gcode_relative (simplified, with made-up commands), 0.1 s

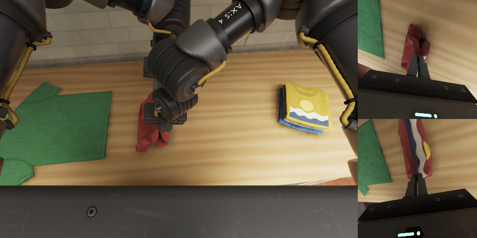R 375 64 160, 23 27 -94, 12 -96 -24, 5. L 514 80 156, -11 24 -97, 11 -96 -25, 5. Base. Head 0 60. Camera 117 1 639, 50 0 -87, 0 -100 0

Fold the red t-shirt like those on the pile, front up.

T1 G91 G1 X0.5 Y-6.5 Z-6.7 A-0.8 B-0.1 C0.0 S4.1
T2 G91 G1 X0.8 Y-6.7 Z-6.8 A-0.8 B0.1 C0.0 S4.6
